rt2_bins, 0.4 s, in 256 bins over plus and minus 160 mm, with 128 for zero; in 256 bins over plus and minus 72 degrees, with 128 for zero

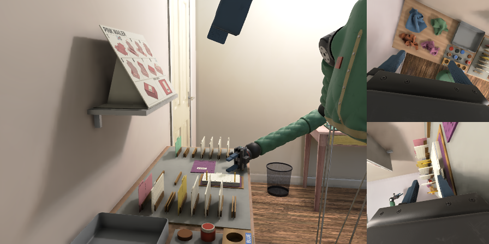R 506 -332 69, 64 75 -12, -3 -14 -99, 48. L 586 761 604, 36 2 -93, 4 -100 0, 110. Base. Camera 599 1050 573, 9 -97 -21, -100 -9 -1

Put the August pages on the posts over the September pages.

0 123 115 132 128 128 128 144 128 128 128 128 128 128 0 128 128 128
